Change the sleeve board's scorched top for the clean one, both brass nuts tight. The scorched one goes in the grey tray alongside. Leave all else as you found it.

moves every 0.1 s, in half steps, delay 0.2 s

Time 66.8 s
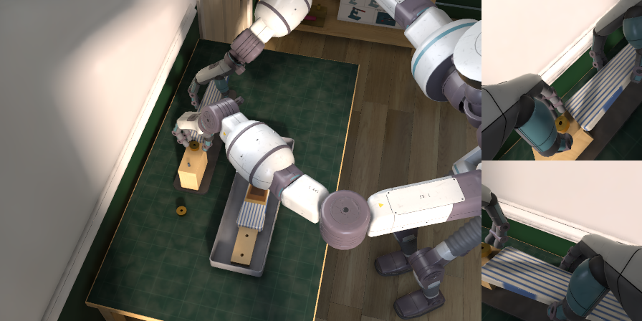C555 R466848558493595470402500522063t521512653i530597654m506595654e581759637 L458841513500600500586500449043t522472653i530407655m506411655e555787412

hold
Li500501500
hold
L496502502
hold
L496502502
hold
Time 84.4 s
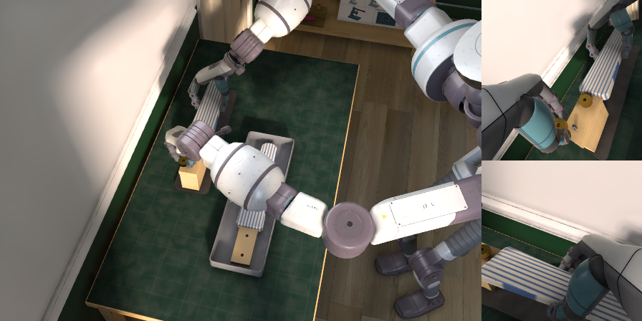C555 R466848557493595469402499521063t521512653i530596654m506595654e581759637 L451836494500600500565500424020t521463653i530426654m506420654e556790406

hold
L511510515
L523518525e501502493
L518520518
L504514505
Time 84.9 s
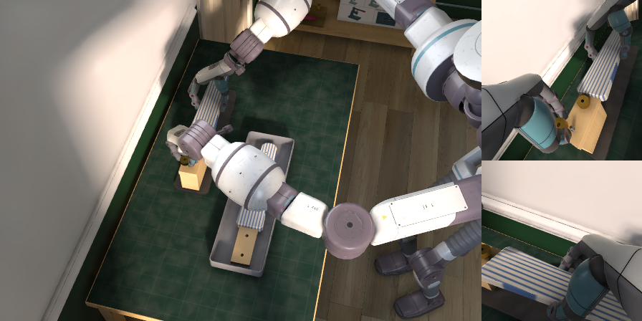C555 R466848557493595469402499521063t521512653i530596654m506595654e581759637 L453837496500600501565501424019t523462652i531425654m506420654e556790405

L498514501
L496514502
L499514503
L498514501
hold
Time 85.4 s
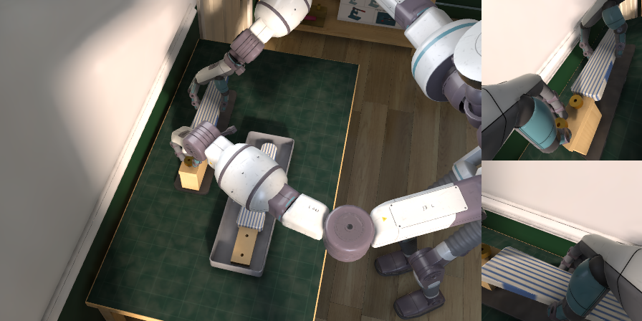C555 R466848557493595469402499521063t521512653i530596654m506595654e581758637 L454841497500600500565500424019t523462652i531425654m506420654e557792404

Lt501477493m500511496
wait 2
L498502501t501482495i499510497m501508497
Lt500494498i499504499m500503499
Lt500500499i500499500m500499500
Lt500501500
L501500493i500499500m500499500
Rt501536494m501487496 L506498488t501500500m500499500
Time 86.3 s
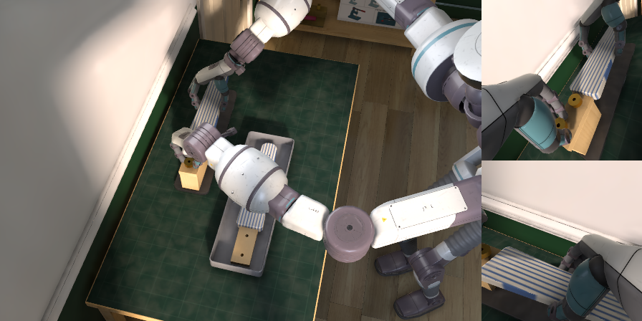C555 R466848557493595469402499521063t521512653i530596654m506595654e581758637 L454842497500600501565501424022t523464652i531424654m505419654e557793404

L519500498t500502500i500498500m500498500
L533502509t499507500i500493499m501496499
L543502506i500490499m501497498
L546502494499500498500t499505500i499492500e512496459
L534502473e513494456
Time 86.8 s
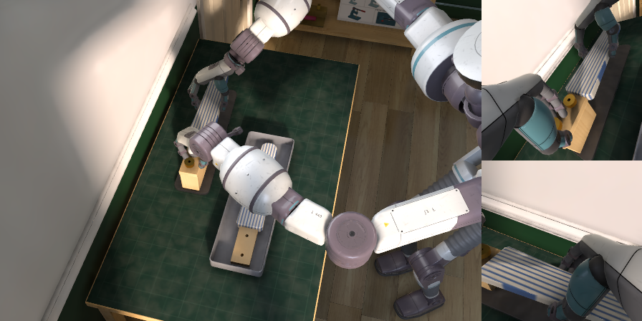C555 R466848557493595469402500521063t521512653i530596654m507595654e581758637 L459842498499600501565501424035t523468653i531417654m505408655e558793401

L516504459m501504499
L493504452t499501501m500506499
L471502452m499506499
L457506452
L454510464
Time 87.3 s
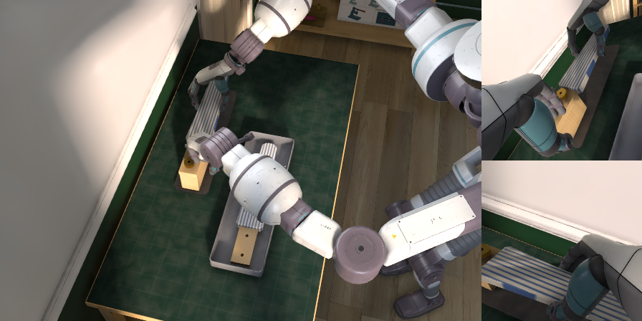C555 R466848557493595469402499521063t522512653i530596655m507595654e581758637 L466841491500600501563501423040t522472653i530412654m508412653e561793391

L454508482m498497502
L452504496i500498501m499498501
L458504518i500494502m500499501e482488546
L468506535i500492502
L490506549i500487502
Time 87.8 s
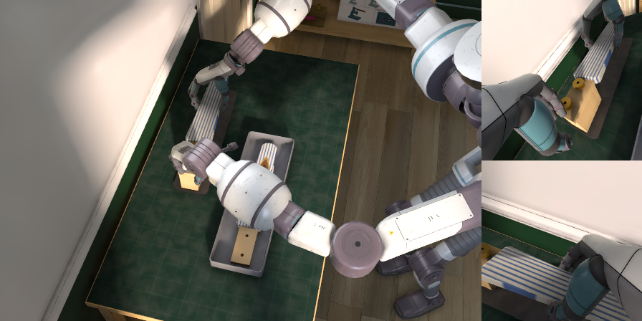C555 R466848557493595469402499521063t522512653i530596654m507595654e581759637 L454841484500600501564500424036t521472654i530420653m505412654e560794395

L513506556i501485503
Rt503536494m500489498 L532506558i502486502
L539508546
R498514501502500499500 L540502523i501502500
L542504509i500506500e508494470
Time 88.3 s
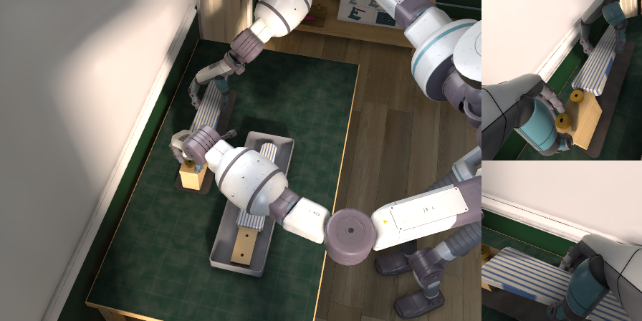C555 R466848558493595469402500521063t521511653i530596654m507595654e581759637 L456842496500600500565500424043t521472654i530406655m506411655e557792402

L539504493m500505499e512496461
L532504474i500504499m500507498
L513504458m499508498
L493502448m499508498
Rt501535495 L472502449m498506499
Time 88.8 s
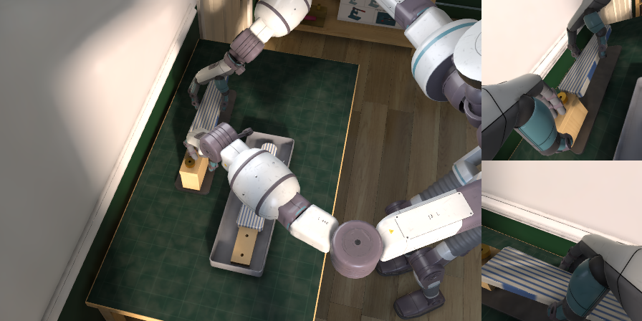C555 R466848558493595470402500521063t521512653i530596654m506595654e581758637 L466842495499600500564500423042t521472654i530412655m507409655e560792394

L459506460
L456508472m499498501
L456504481m500497501e491492522
L454502495m500496501
L455504517i500494501
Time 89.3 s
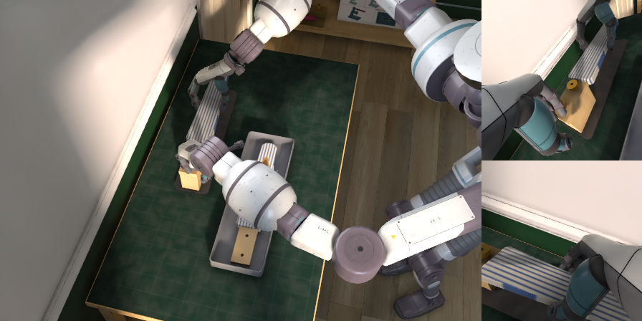C555 R466848557493595470402500521063t521512653i530596654m506595654e580758637 L458841484500600500564500423036t521472654i530417654m505415654e561793393

L469504537i500492502
L488504550i500490502
L513504551i501489502
L529504546
L516502528
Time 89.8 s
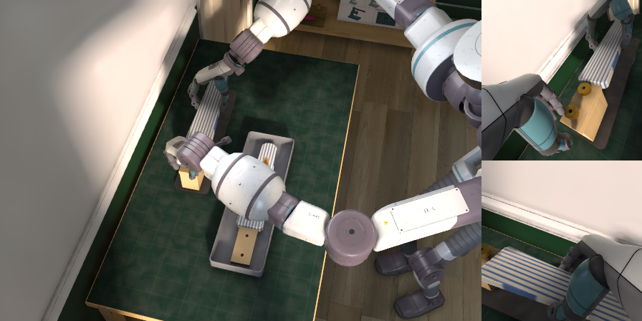C555 R466848557493595470402500521063t521511653i530596654m506595654e581758637 L451841490500600501565500424042t521472654i528408655m505412655e558792402

L497500517500498500500i500503500
L491504509500478500500i500505500m501500500e497484499
L495502504500456500500i500504499
L498502501500446500500i500503499
L497502499500448500500
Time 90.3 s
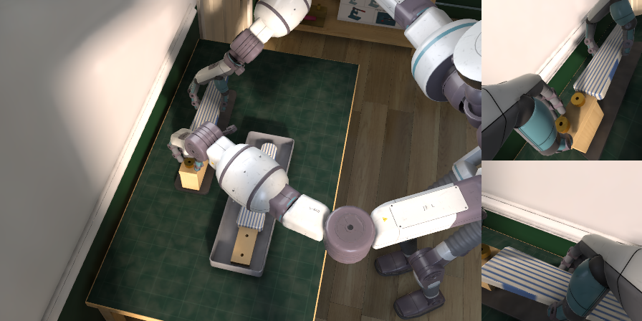C555 R466848557493595470402500521063t521511653i530596654m506595654e581758637 L454842496500600500573500432041t521472654i530410655m506412655e557791403

L497502499498468501500
hold
L498504501500498500500
hold
hold
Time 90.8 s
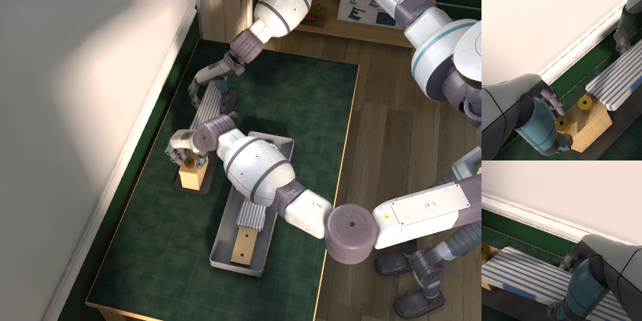C555 R466848557493595470402500521063t521511653i530596654m506595654e581758637 L454841496500600500590500456040t521472654i530412654m506412655e557787402

L480504467
L473504442e507498477
L507502477e508494474
L548502537e503496488
L542502580e491496527
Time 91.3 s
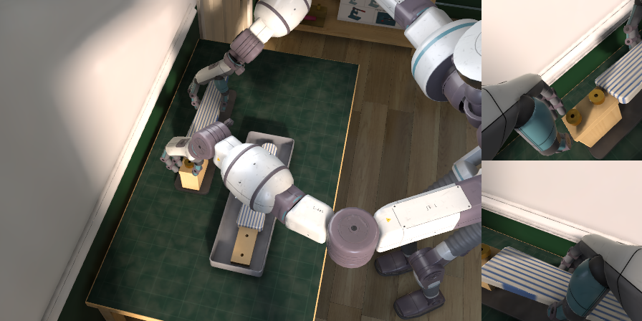C555 R466848557493595470402500521063t521511653i530596654m506595654e581758637 L451842489500600500590500457040t521472654i530412654m506412655e558787399

L514504591e482498560
L473504542i500505500e486500551
L440502471i500501500m500502499e495502522
L451500419e507504477
L485502412e515504444
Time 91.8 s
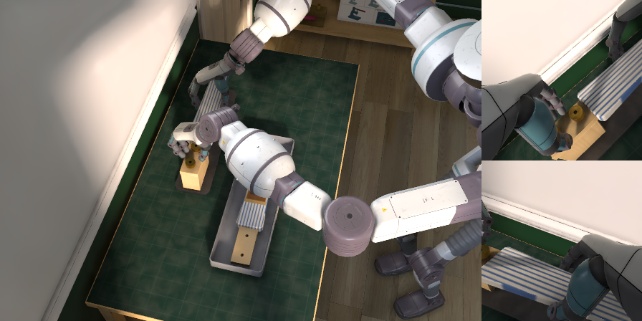C555 R466848557493595469402500521063t521511653i530596654m506595654e580758637 L454842502500600500590500457040t521472654i530413655m506411655e556786406

L527504463t497495499e514502447
L557504535t500498499e507500477
L543502581e493496523
L515504592e482494560
L472504540
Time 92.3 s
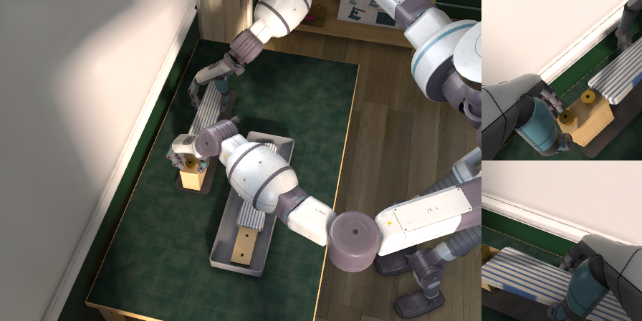C555 R466848557493595470402500521063t520511653i530596654m506595654e581758637 L457841497499600500590501457042t521471653i530409655m505409655e558786399

L439502469t500501500m500501500
L451502419
L485502412
L527504463t497495500e514498447
L557502535t499498500e507492477
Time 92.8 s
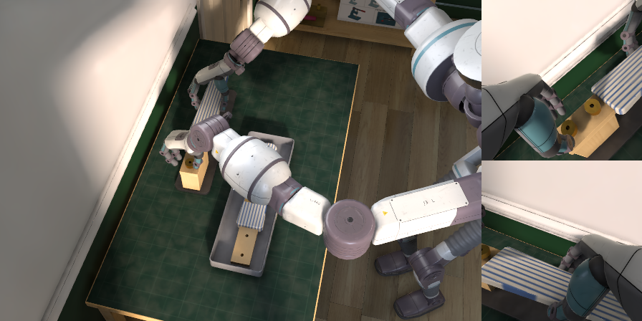C555 R466848557493595470402500521063t521511653i530596654m506595654e581758637 L450841492500600500590500457042t523474653i530412655m506412654e556787404

L544502583e493494523
L515504592e482498560
L472506538e485500552
L439502469
L451502419t500501500
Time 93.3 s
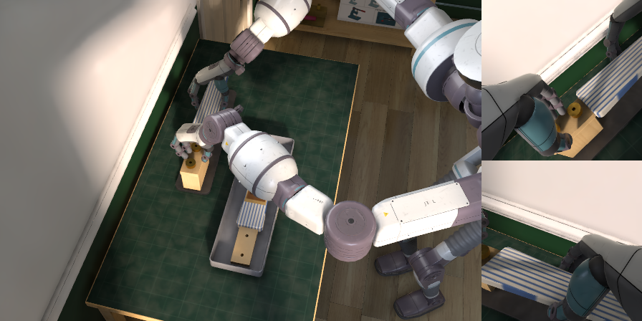C555 R466848557493595470402500521063t521511653i530596654m506595654e580758637 L457842504500600500590500456040t521472653i530412655m506411654e557786403

L485502412
L527504463t497495500e514500449
L557502535t500498500e507494477
L544502583e493494523
L512506592e484500559
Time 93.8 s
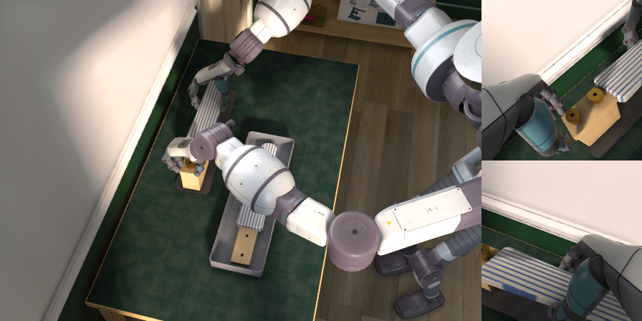C555 R466848557493595470402500521063t520511653i530596654m506595654e581758637 L454841491500600501590501457041t521472653i530410655m506412654e558787398

L470506539e486500553
L439504469t500501500e493500523
L451500421e507502477
L483502413e514504447
L506506466t494496499e511502464
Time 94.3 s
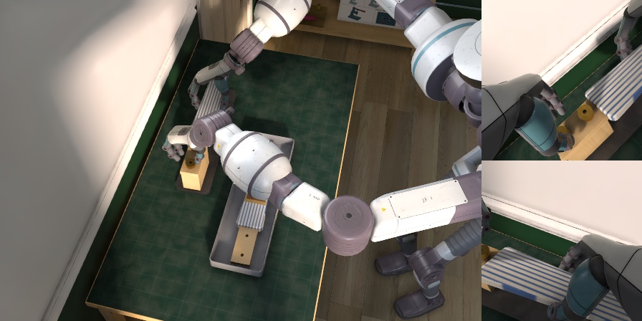C555 R466848557493595470402500521063t521512653i530596654m506595654e580758637 L451841499500600500590500456043t527476654i530412655m506412654e556786406

L526506541t499498500
L521500554t500499500
hold
hold
Rt500536495m500488497 L498504496
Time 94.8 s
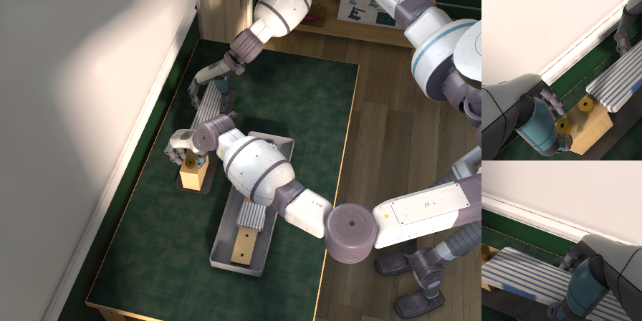C555 R466848557493595469402500521063t521511653i530596654m506595654e580758637 L454841497500600500590500457040t521472653i530412655m506412654e557787402

Lt500498500i500502500m500502500
L502508504t500495500i500505500m500505500
L504512503i500505500
L502512499t500496500i500505500m500505500
Lt500496500i500505500m500505500
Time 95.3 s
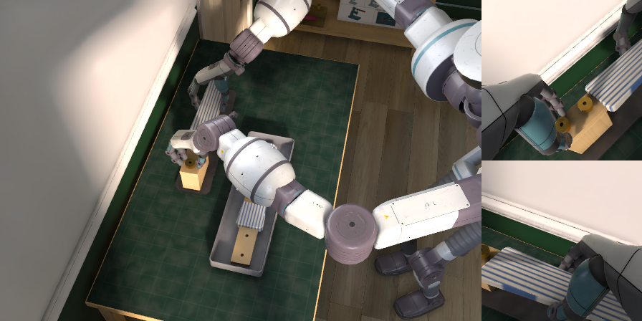C555 R466848557493595470402500521063t520511653i530596654m506595654e580758637 L454842497500600500590500457033t521469653i530416655m506415654e557787402

Lt500496500i500500499m500501500
L498504501t500496500i500499500m500499500
Lt500496500
Lt501493498i500506499m500504499
Lt502477492i499518494m500511496
Lt504463484i499528490m501516494
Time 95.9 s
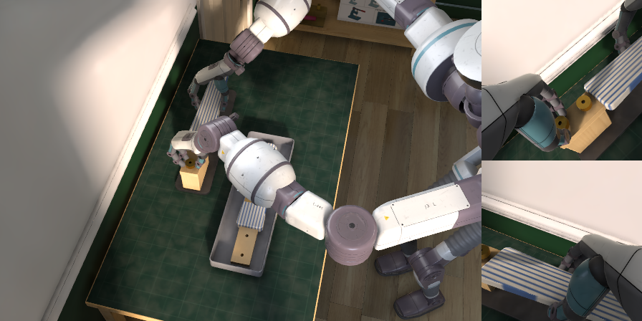C555 R466848557493595470402500521063t520511653i530596654m506595654e580758637 L455843496500600500590500457026t521463653i530416655m506417655e557788401

Lt505459482i499529489m501516494
Lt505459481
hold
L497502499500502500500i500529489
L497502499500514500500
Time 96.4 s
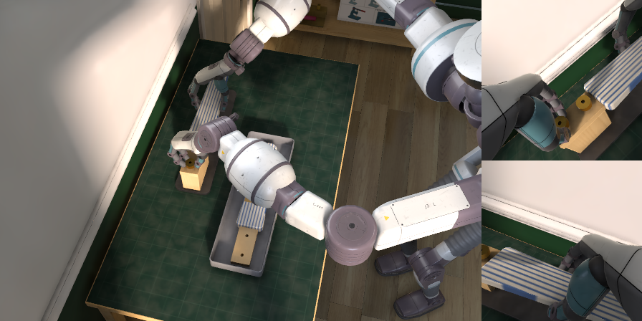C555 R466848557493595470402500521063t520511653i530596654m506595654e580758637 L455843497500600500590500456021t522461653i529420654m505420654e557788401

L497502499500528500500
L498502501500540500500
L498500501499546498500
L498500501501548497500t502460482e497514517
L498500501502546499500
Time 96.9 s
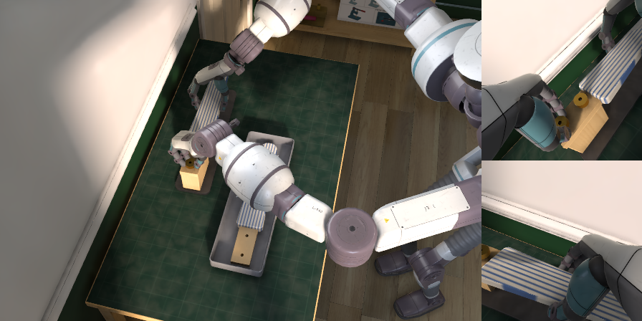C555 R466848557493595470402500521063t520511653i530596654m506595654e580758637 L455843496499600500580501440020t524460652i529419654m505420654e558790401

L500500500500544500500
L501500502500540500500
L499500503499536498500t499461482i501531488
L499500503499532498500
Rt502536495 L501500502500524500500
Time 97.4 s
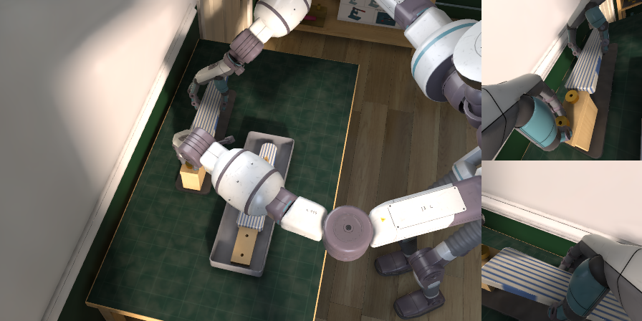C555 R466848557493595470402500521063t520511653i530596654m506595654e581758637 L454843496499600500550501413020t526460653i528419654m505421654e557794406

L501500502500516500500t496460482e497492512
L501500502499512498500
L499500503497512499500
L499500503500512500500
L498500501500510500500t494461481i498527488
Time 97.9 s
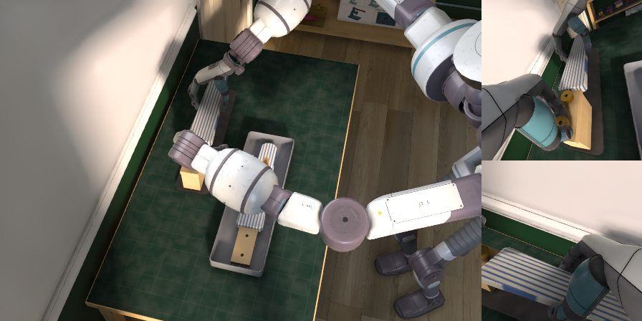C555 R466848557493595470402500521063t520511653i530596654m506595654e581758637 L455843496500600501532501405018t527460653i531420654m505422654e555794412

hold
L498500501497504499500
L497500499499504498500
Lt495461482i501525490m502516493
L495500498500502500500e498488501
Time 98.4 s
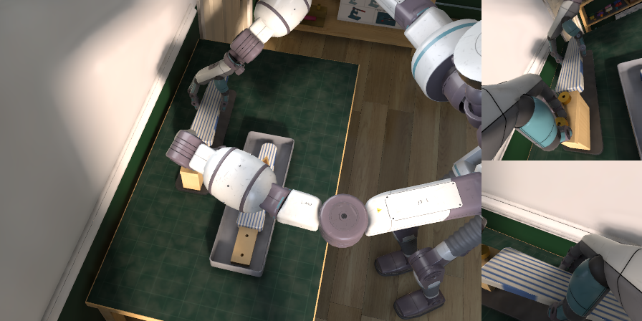C555 R466848557493595470402500521063t520512653i530596654m506595654e581758637 L455844496500600500526500403018t525460652i528422653m505420654e555794414

L495500498498502501500
hold
hold
R498502501 L498502501500500500500t495461482i499522491
hold
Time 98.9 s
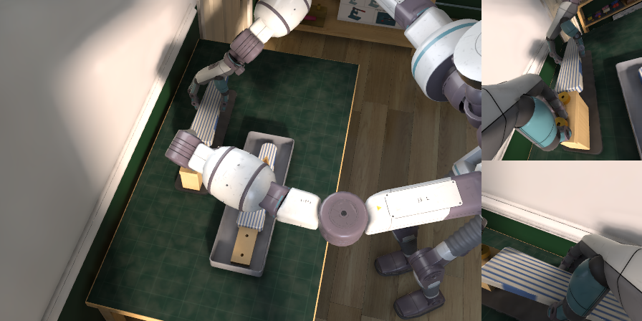C555 R466848557493595470402500521063t521511653i530596654m506595654e580758637 L455844496500600500525500403018t524460652i531424653m505419654e555793415

hold
Li498514494m502520492
hold
R498502501 L498502501500500500500
hold
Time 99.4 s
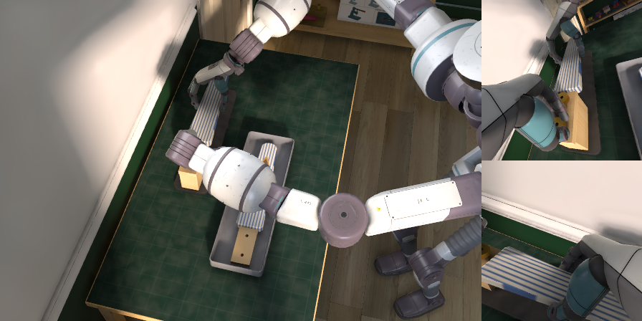C555 R466848557493595470402500522063t521512653i529596654m506595654e580758637 L455844496500600501525501403014t520459652i532431651m505417655e555793414

Li498511495m501522491
hold
R498502501500500500500 L498500501500500500500
hold
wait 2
R500508500500498500500t501533496i500480497m501489497 L496500497497488499500t501466485i499510496m502521491
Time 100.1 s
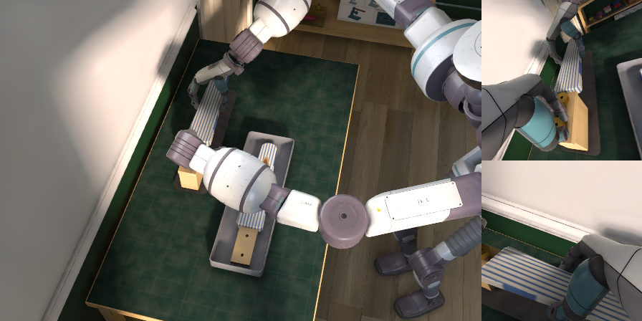C555 R466848557493595470402500522063t521511653i529596654m506595654e580758637 L455844496499600501526501403014t519458652i530431651m504416655e555793413

R503514501t500515499i500491499m500495499 L494500496497476499500t500484495i499505499m501510497
R503516501500498500500t499500500i499500500m499500500 L496500495499472498500t501500500i500499500m500501500
Rt499499500i499500500m500501500 L496500495499476498500t501501500m500501500
Rt499499500i499500500 L493500494500486500500m500501500
R500506500t499499500i501500500m500501500 L495498494t501501500i500499500m500501499
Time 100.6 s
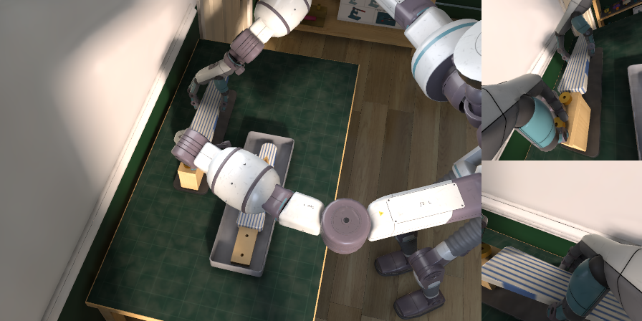C555 R466848558493595470402499521066t521510653i529598655m506596654e581758637 L455843497500600501540501408017t518460652i531430652m504414656e556793410

R502484499t499498500i501501500m500502500 L495480494t500501500i500497500m500500499
R501464497t500495500i500506500m500507500 L495460494498498501500t500507500i500492501m500496499
R502450499t500494500i500512500m500511500 L497448495t501511501i499484502m501493499e497464495
R506448504t501493500i500513500m500513500 L503448492t502513501i499481503m501491500
R515446513t501492500i500511500m500512500 L509448476t502513501i499483502m501491500
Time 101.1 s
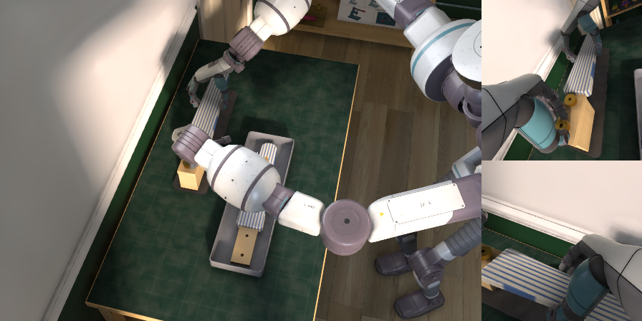C555 R466844557493595470402500521075t521506653i529602655m506602654e582758637 L454838496500600500544500410027t519465652i531424652m504411655e556791408

R526446521t501491500i500509500m500511500 L512446461t501512500i500487501m501491500
R533450527t500490500i500510500m500511500 L514450449t500512500i500489500m501491500
R535454528i500508500m500508500 L516454450t500508500i500494500
R528466522m500505500 L512468459m500498500e511482464
R518478516t500501500 L509480472m500501500
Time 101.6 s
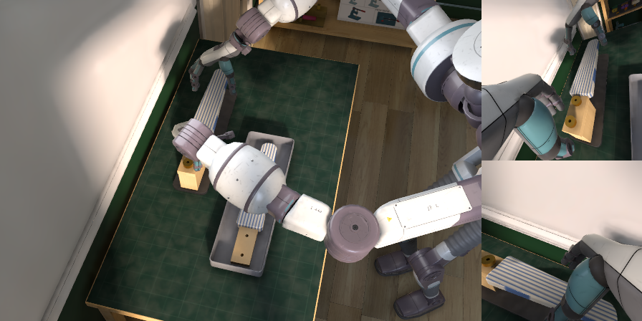C555 R472830563493595470402500521109t521491653i530622655m506621654e591762643 L457824487499600500544500410066t521484653i530399655m506396655e557783400

R508492507 L503492488m500502500
hold
R498500501
hold
hold
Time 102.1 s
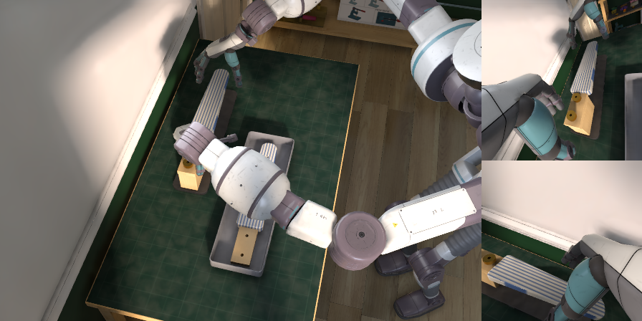C555 R476826565493595470402500521112t521492653i530624655m506624654e598768647 L459820482500600500544500410069t521487653i530398655m506397655e559781394

hold
L502498499
L502498499
L502498499
hold
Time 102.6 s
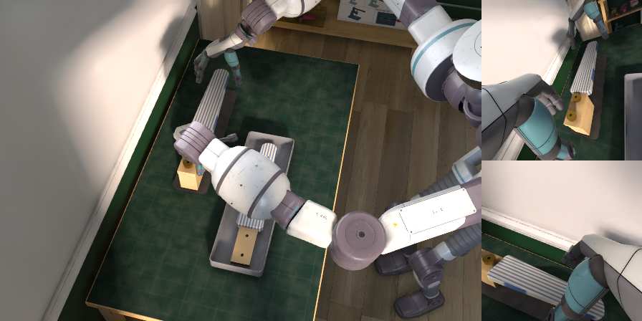C555 R476826566494595470402500521112t521492653i530624655m506624654e598768647 L459820482500600500544500410069t521487653i530398655m506397655e559781394

hold
hold
hold
hold
hold
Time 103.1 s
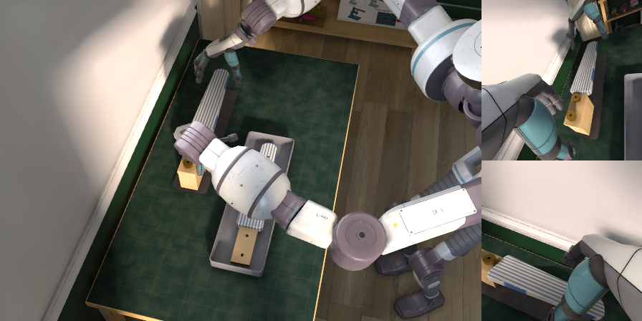C555 R476826566494595470402500521112t521492653i530624655m506624654e598768647 L459819482500600500544500410069t521487653i530398655m506397655e559781394

hold
hold
hold
hold
hold
